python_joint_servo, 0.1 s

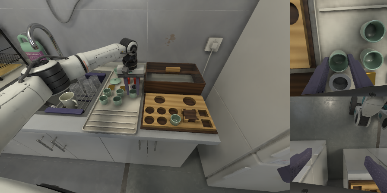R joints 6 109 19 135 121 -93 48, 270 -320 1000, 0 0 -100, 0 100 0, 128. L joints 84 23 -81 56 -99 92 -133, 606 202 839, 0 1 -100, -25 97 0, 44. Torso joints 298. Base. Camera 150 19 1272, 70 17 -69, 23 -97 0
right.servo_j([0.104, 1.909, 0.330, 2.358, 2.116, -1.621, 0.842])
right.gripper.move(0.128)
left.servo_j([1.458, 0.402, -1.421, 0.977, -1.721, 1.601, -2.323])
left.gripper.move(0.044)
torso.move(0.298)
base.move(0.000, 0.000, 0.000)

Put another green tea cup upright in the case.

right.servo_j([0.105, 1.908, 0.330, 2.359, 2.115, -1.621, 0.843])
left.servo_j([1.492, 0.407, -1.412, 0.989, -1.707, 1.638, -2.316])
left.gripper.move(0.035)
